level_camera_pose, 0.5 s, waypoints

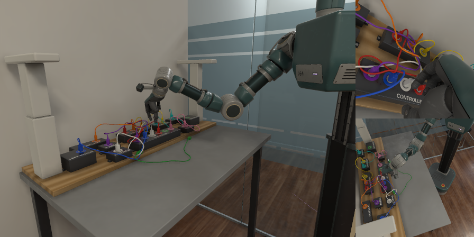R -119 236 981, 6 100 7, -58 -3 82, 17, tips 15 24 124, 15 69 125, 6 43 74, -10 40 66, -21 39 60. Base. Camera 402, 0 23 97, 100 1 0
R470559495506600507442497582017t500500500i500500500m500500500r500500500l500500500 B500500500

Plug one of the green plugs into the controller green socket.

R467561470473596495478499598017l501500500
